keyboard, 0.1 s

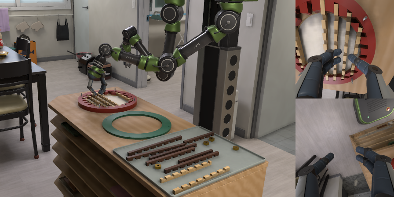R -130 559 2379, 0 100 0, 34 0 -94, 54, tips 0 -36 145, 12 35 147, -12 35 147. L -259 608 1883, 7 100 3, -82 8 -56, 16, tips 0 17 145, 12 -16 146, -12 -16 146. Base. Camera 1527, 1 32 95, 100 -3 0

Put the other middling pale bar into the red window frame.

R> w1 x1 L> a1 w1 B 0 11 0.0
